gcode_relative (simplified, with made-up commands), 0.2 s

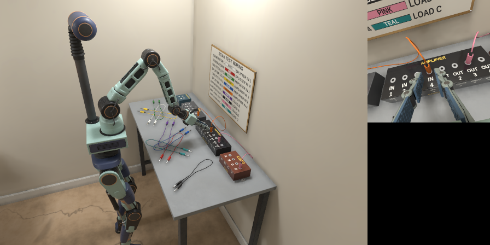R 630 22 115, 77 4 -64, 6 -100 1, 30. Base. Camera 41 -1360 1098, 25 80 -54, 95 -30 0

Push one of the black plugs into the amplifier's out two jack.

G91 G1 X-35.0 Y-17.9 Z25.8 A-2.1 B7.5 C2.7 S33.2
